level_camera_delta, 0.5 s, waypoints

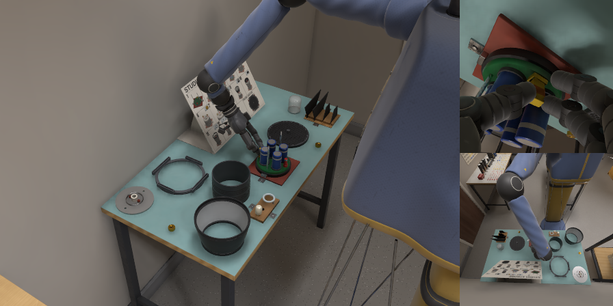R 108 1245 1491, 55 81 -21, 2 24 97, 10, tips 0 -12 174, 15 25 178, -15 16 179. Base. Camera 2070, 0 65 76, 100 0 0

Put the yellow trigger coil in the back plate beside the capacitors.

R500501493518498500490t500516492i500500500m500478490 B500500500
